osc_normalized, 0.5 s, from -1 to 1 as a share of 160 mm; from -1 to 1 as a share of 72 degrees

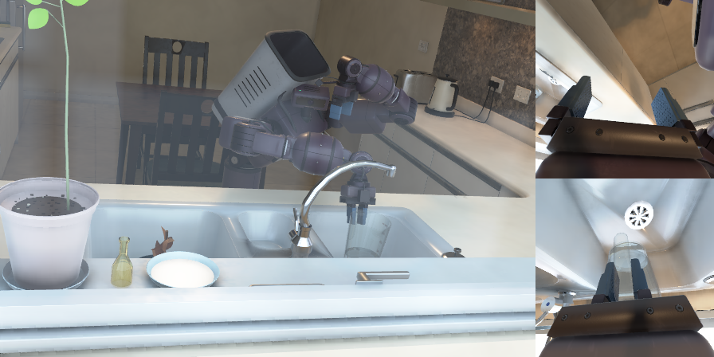R 723 -494 209, 23 -24 -94, 70 72 -2, 22. L 452 -82 411, 0 0 -100, 0 100 0, 94. Camera 1224 -2114 919, -42 84 -35, 86 49 14

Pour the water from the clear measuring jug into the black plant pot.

[-0.471, 0.047, 0.471, -0.002, -0.001, 0.020, 0.99, 0.000, 0.000, 0.000, 0.000, 0.000, 0.000, -1.00]
